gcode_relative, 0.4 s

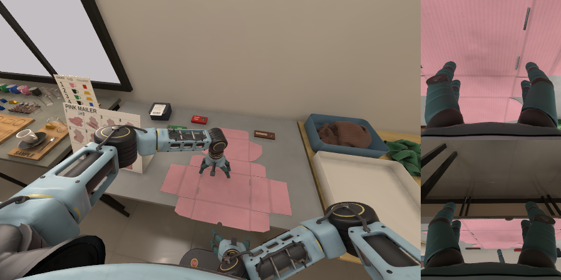R 218 -43 828, 44 0 -90, 0 100 0, 112, tips 19 -66 131, 19 66 131, -19 66 131, -19 -66 131. L 480 58 861, 0 0 -100, -1 100 0, 112, tips 19 66 131, 19 -66 131, -19 -66 131, -19 66 131. Base. Camera 130 15 1483, 65 12 -75, 19 -98 0

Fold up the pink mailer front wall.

T1 G91 G1 X-0.5 Y0.8 Z-13.3 A0.2 B-2.3 C0.0 S111.7
T2 G91 G1 X-0.5 Y1.1 Z-19.7
